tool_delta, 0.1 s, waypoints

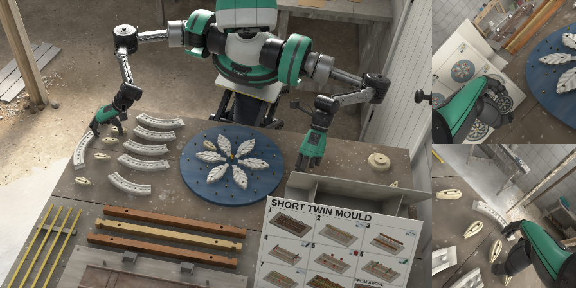R -389 1262 1217, 0 100 0, -100 0 -2, 72, tips 15 3 124, 24 90 126, 6 90 125, -10 40 66, -21 39 60. L 312 1197 1018, 0 100 1, 42 -1 91, 39, tips 15 -20 125, 24 -74 126, 6 -74 126, -10 -41 66, -21 -39 60. Base. Camera 1309, 1 73 68, 100 -1 0

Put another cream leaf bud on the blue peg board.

R500499505500500500499t501500500i500500500m500500500r500500499l500500500 L501501500500500500501t500500500i500500500m500500500r500501500l500500500 B500500500
